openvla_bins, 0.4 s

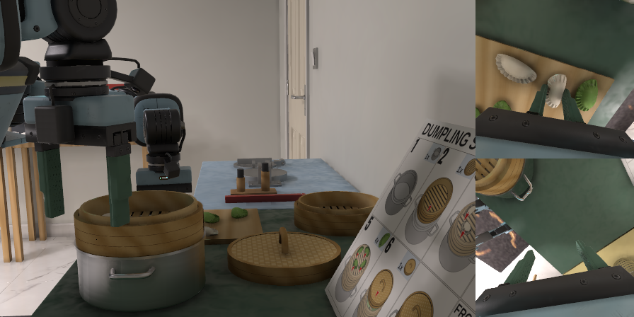R -162 54 571, 2 99 16, 89 5 -45, 81. L -148 140 1115, 3 99 16, -100 4 -9, 29. Base. Camera 335, -2 -99 -15

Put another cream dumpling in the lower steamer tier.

128 128 128 128 128 128 188 128 120 127 128 128 128 66 128 128 128
